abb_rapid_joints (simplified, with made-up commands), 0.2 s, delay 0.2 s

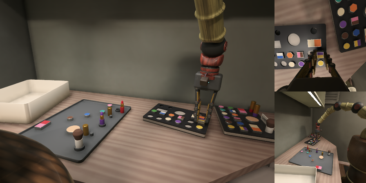R joints 17 55 17 62 0 45 -9, 737 -222 55, 0 0 -100, -14 -99 0, 25. Torso joints 365. Base. Camera 80 -189 350, 89 34 -31, 37 -93 2
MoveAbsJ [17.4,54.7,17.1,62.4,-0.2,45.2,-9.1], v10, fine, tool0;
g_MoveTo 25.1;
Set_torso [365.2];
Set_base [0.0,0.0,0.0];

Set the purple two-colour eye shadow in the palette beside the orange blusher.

MoveAbsJ [17.4,55.6,17.3,61.9,-0.2,44.6,-9.1], v30, fine, tool0;
g_MoveTo 18.0;
Set_base [-0.1,-0.1,0.0];
